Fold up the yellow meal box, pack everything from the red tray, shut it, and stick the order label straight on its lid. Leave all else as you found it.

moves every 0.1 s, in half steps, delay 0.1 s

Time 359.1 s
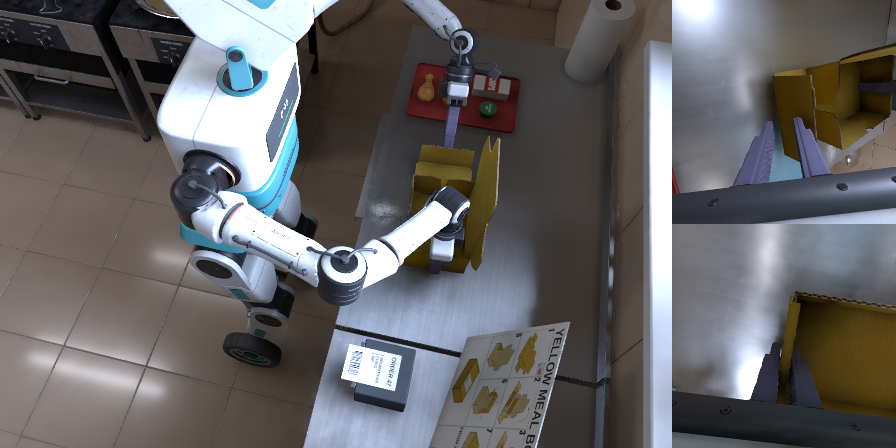C561 R552834406499600495517505598012e497748362 L565822482489576436488435425046e517748571

L496502460483500502500
L496492453e512498487
L494484451e517488482
L492484450e517486482
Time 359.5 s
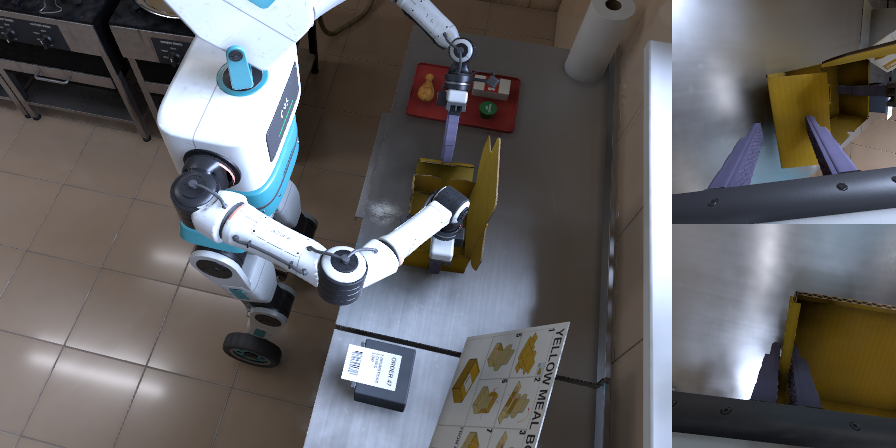C561 R552834406499600495517505598012e497748362 L564820474488570430488429430060e518750569

L490490450e515492481
L492488450
L492486450
L492486450
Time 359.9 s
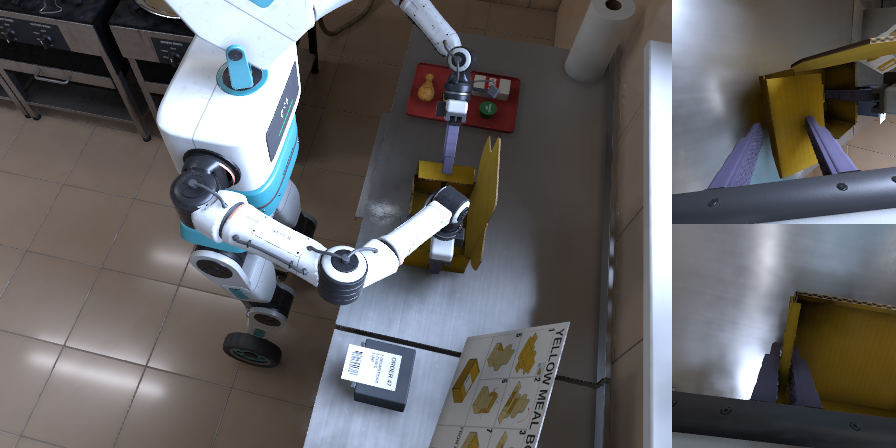C561 R552834406499600495517505598012e497748362 L562817462488571430489429430060e523747563

L492490450504500501497
L495498464521500497500
L497506479541500492494e533434438
L499512489554500491500e535418414
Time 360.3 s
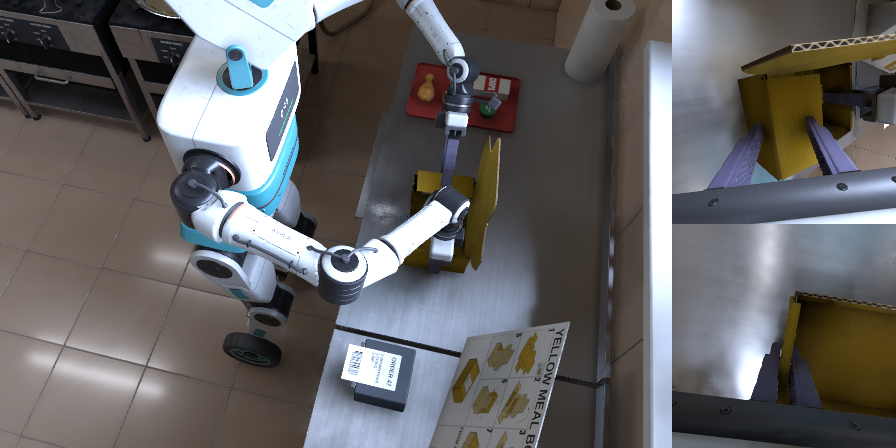C561 R552834406499600495517505598012e497748362 L560816454490582443487442420055e529740553

L499516496558500490495e532424395
L501528498561500489500e525438380
L502538499558500490500e519460371
L502548501545500493500
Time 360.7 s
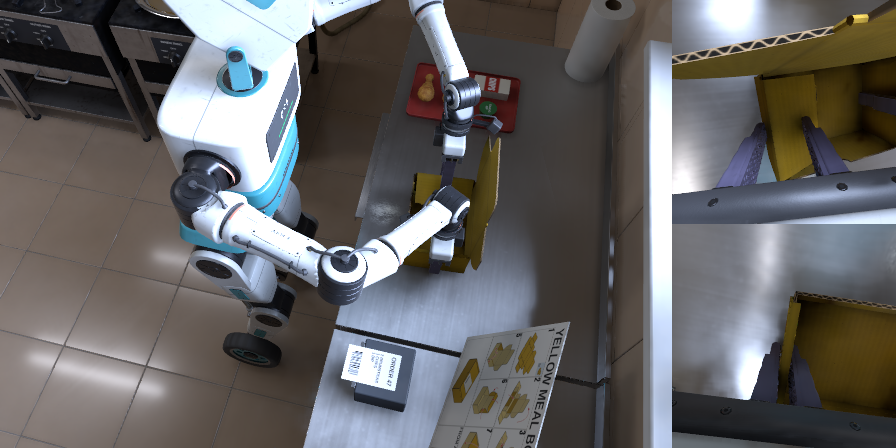C561 R552834406499600495517505598012e497748362 L560820453497598480484479404050e534728535

L501550502533500494478
L501540513518500496500
L498528506500500500490
L499516512497500503490
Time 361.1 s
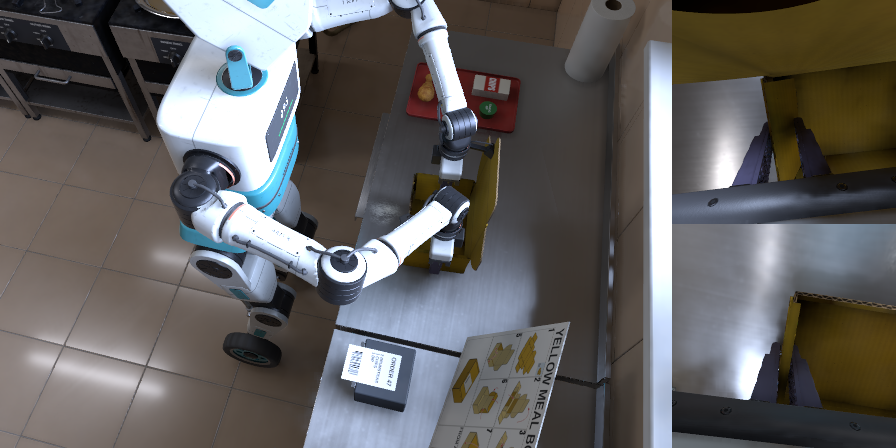C561 R552834406499600495517505598012e497748362 L561827456501600502484502401025e536726517

L500508515498500501490
L499504512500498500490
hold
L501504502499500502494
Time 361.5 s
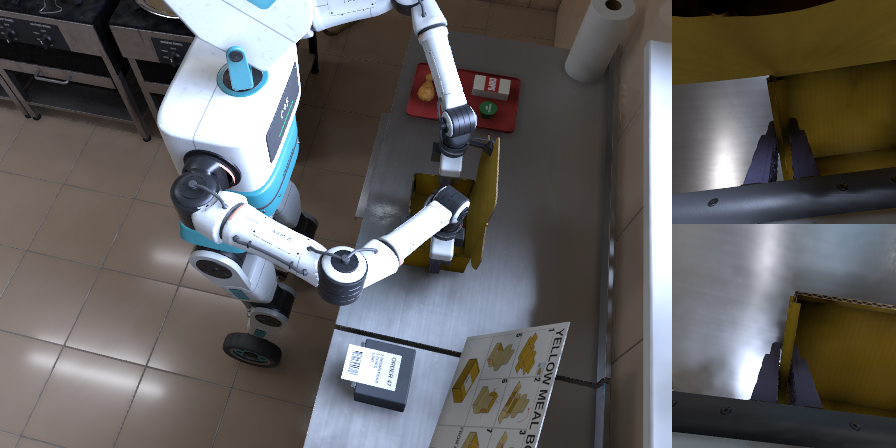C561 R552834406499600495517505598012e497748362 L561828458500600500484500401014e536726520

hold
hold
R498508501498500501511 L500502500
hold
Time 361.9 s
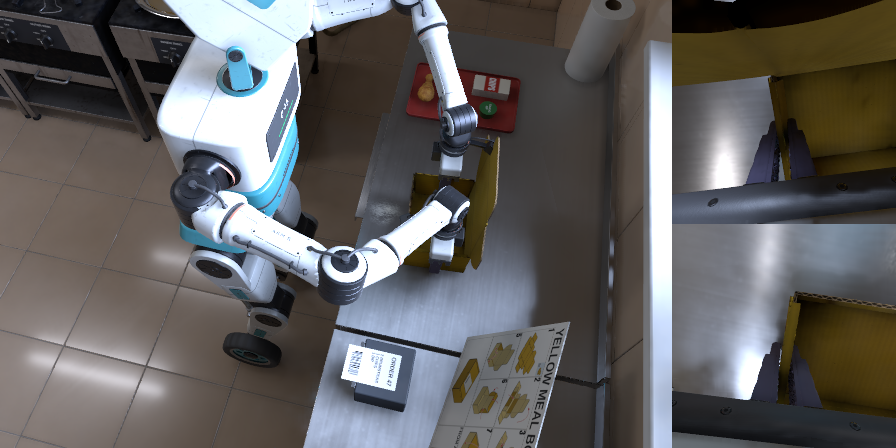C561 R552834406499600495517505598012e497748362 L561828458500600500483500401011e536727521

hold
hold
hold
R499506504
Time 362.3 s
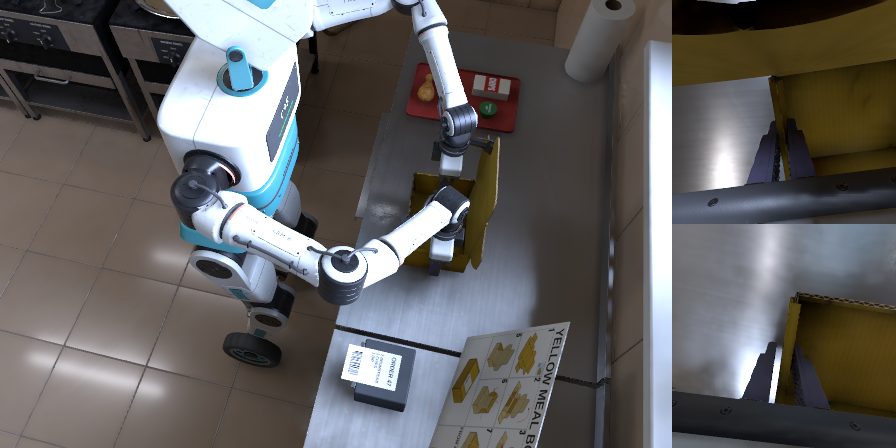C561 R552834406499600495517506598022e498748362 L561828458500600500483500401010e536727521

hold
R498474506507506498500 L500502500504500499500
R498422506514518493506 L500502500511500499500
R498394506519528492500 L501504502511498499500
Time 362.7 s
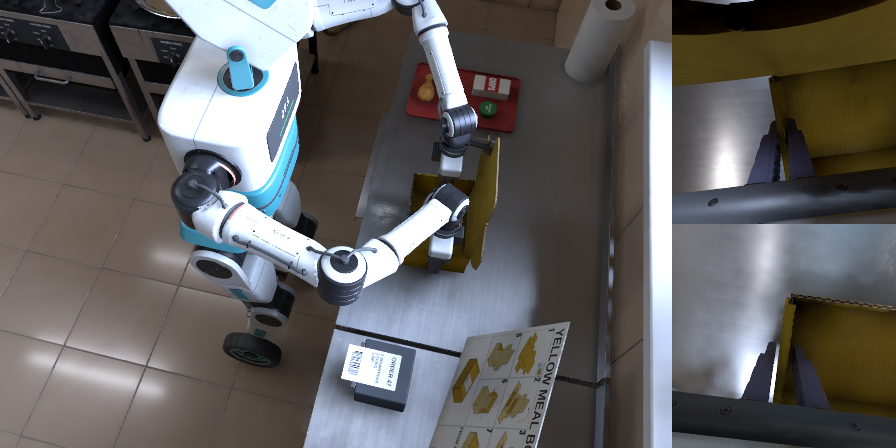C561 R552830407500600497521503598028e497747361 L561828458500600502483502401010e536727520

R497402512522536495505 L499506502
R497434520522544502500 L501508502504500499500
R497466526521550508506 L501510502
R501488529520554511500
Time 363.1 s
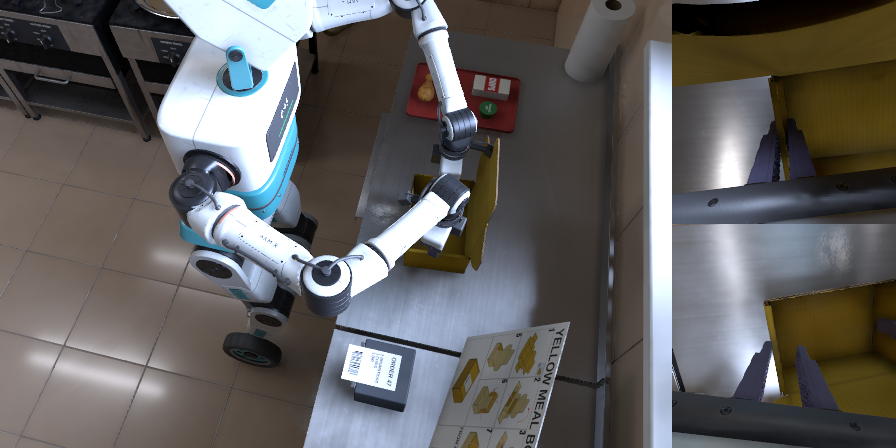C561 R551811411503599514554487583039e491740353 L561828458500600504484504401010e536727517

R502496532519556513505 L501512502
R500498533519556513500 L501514502
R500496531521556514505 L501516502
R503496530521556514500 L501518502
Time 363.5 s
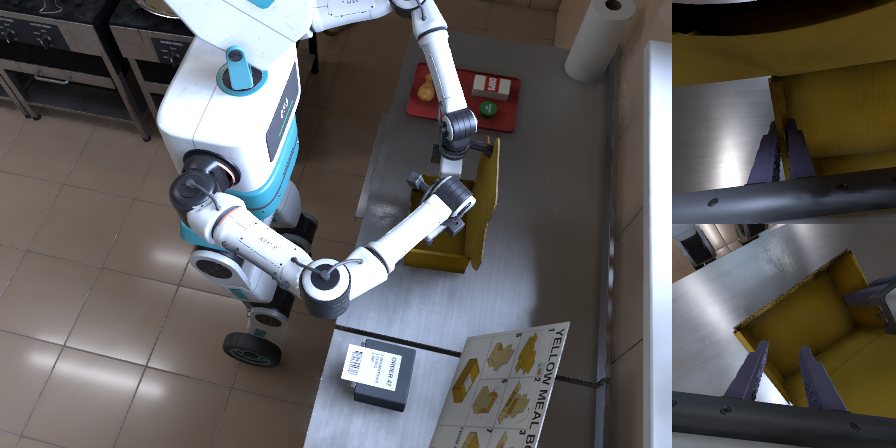C561 R551810417502597525582484555049e491742353 L561828458500600504484504401010e536727517

R502496532519554513506e490500489
R503496534521554514500 L501520502
R507496537521554514509 L501522502
R511498546525552515500
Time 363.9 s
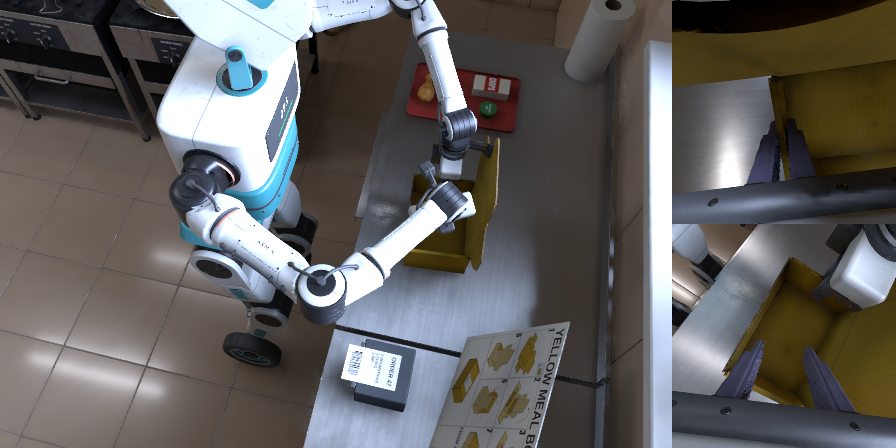C561 R551808426507591540599489509064e489743350 L561828458500600504484504401010e536727518

R517500560529548514508 L499522502
R528502584537534510500 L499524502
R538504607543512503504 L499524502
R540512610537500499500 L499524502
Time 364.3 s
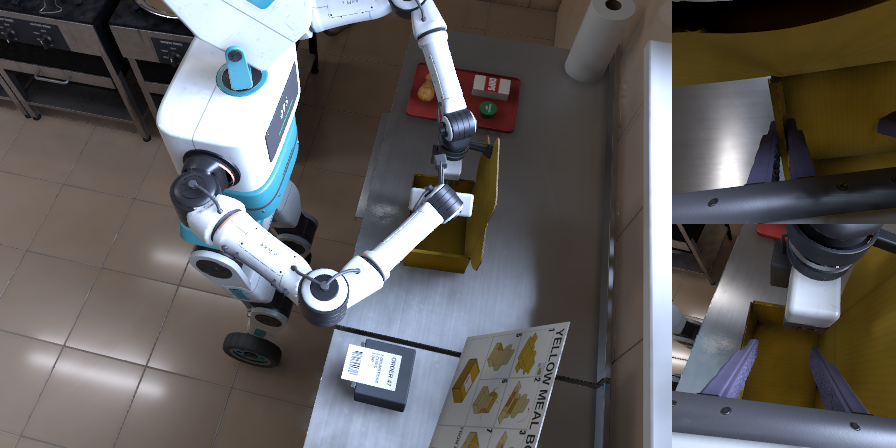C561 R555808441512581558598498482076e490748351 L561829458501600504484504401010e536727518

R534522598525498498500 L499524502
R522526566515498498500 L499526504
R510528525 L499528504
R504528501 L499530504
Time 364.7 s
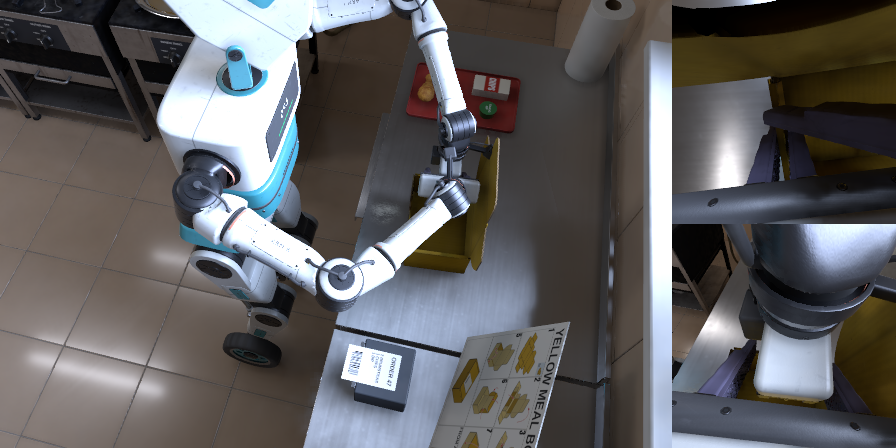C561 R561813459512570571599500483076e496760362 L561830458501600503484503401010e536728518

R503534497 L499530504
R502544499498500501500 L498532501
R502554499 L498534501
R502556499
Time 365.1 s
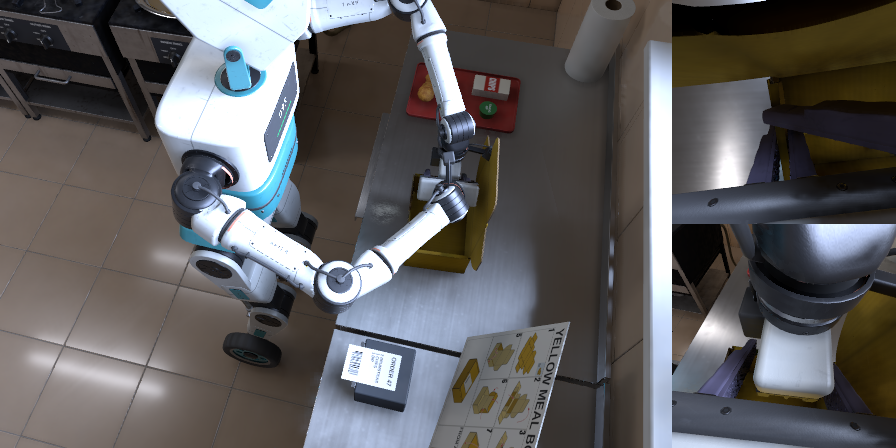C561 R561814458512568572599500483076e496762362 L561831458501600503484503401011e537729517

hold
hold
hold
R501550496
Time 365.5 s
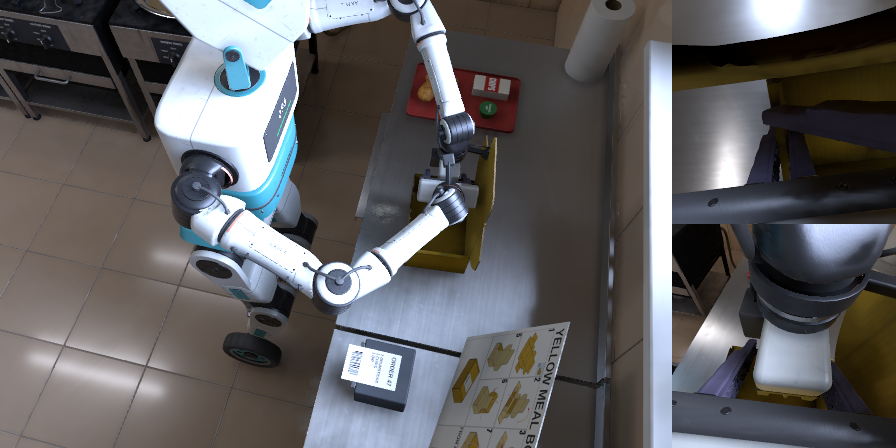C561 R561814458512567573599500483076e495763362 L561832458501600503484503401010e537729517

R499518479
R493484455489500503497 L499520504506500502506
R484454426490500499500e474454448 L499516504
R472462393487500501500e460452434 L499512504508500500514
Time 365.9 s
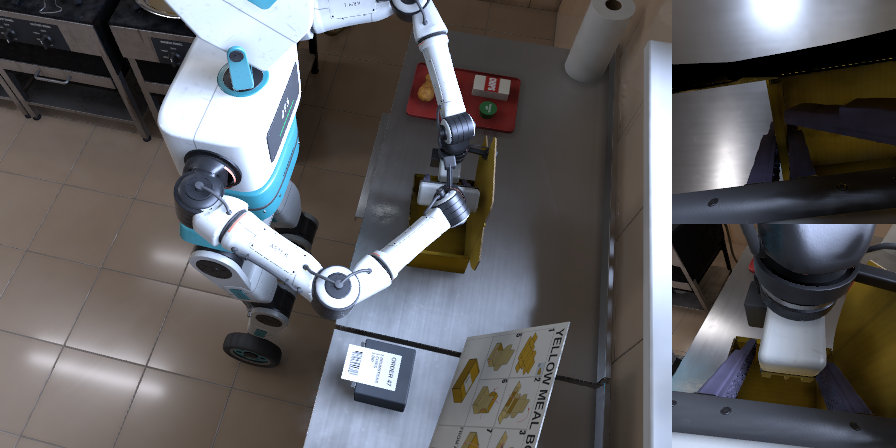C561 R560811452512570570599501483076e494761359 L561833458501600502484502401010e537729518

R469478380489500503497 L499508504
R472482377491498502500 L502492501
R474480377498498499497 L502458501500500500500
R476482378504498499500 L500428500496500501500
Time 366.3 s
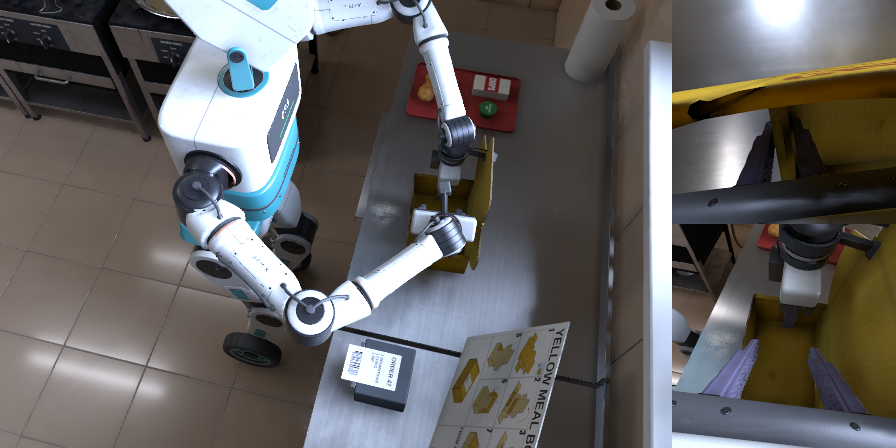C561 R554806425512575565599500483068e483753344 L561832458500600505483505402024e537730516

R480484379508498500497 L500416500494500500500
R486484381508500500500 L501418504494496500506
R498488382506500500497 L501436535496480501500
R512490381504500499500e493494494 L503458567498462501514
